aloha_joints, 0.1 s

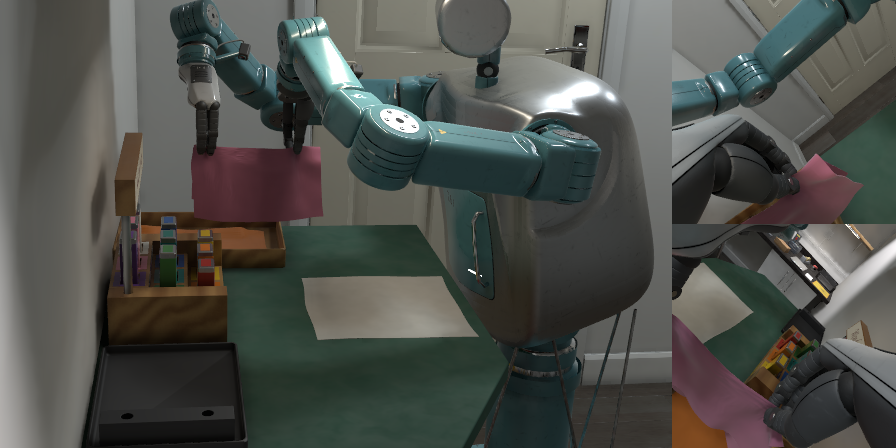R joints 101 18 -41 70 88 -100 -32, 609 -90 990, 0 0 -100, 13 99 0, 0, tips 18 38 122, 21 52 124, 5 45 124. L joints 116 13 -70 94 106 -75 -9, 457 -73 991, 0 0 -100, 6 100 0, 0, tips 16 -48 124, 21 -61 124, 5 -55 126. Torso joints 132. Base. Camera 878 1524 1416, -28 -90 -32, -96 28 4
[2.021, 0.228, -1.214, 1.637, 1.846, -1.308, -0.153, 0.00, 0.016, -0.048, 0.124, 0.021, -0.061, 0.124, 0.005, -0.055, 0.126, 1.767, 0.318, -0.724, 1.224, 1.533, -1.745, -0.566, 0.00, 0.018, 0.038, 0.122, 0.021, 0.052, 0.124, 0.005, 0.045, 0.124, 0.132, 0.000, 0.000, 0.000]

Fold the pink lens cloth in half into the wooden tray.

[2.021, 0.229, -1.214, 1.639, 1.845, -1.308, -0.151, 0.01, 0.017, -0.064, 0.117, 0.020, -0.054, 0.121, 0.005, -0.047, 0.122, 1.767, 0.319, -0.724, 1.227, 1.533, -1.745, -0.564, 0.00, 0.017, 0.051, 0.118, 0.020, 0.044, 0.120, 0.004, 0.041, 0.122, 0.132, 0.000, 0.000, 0.000]
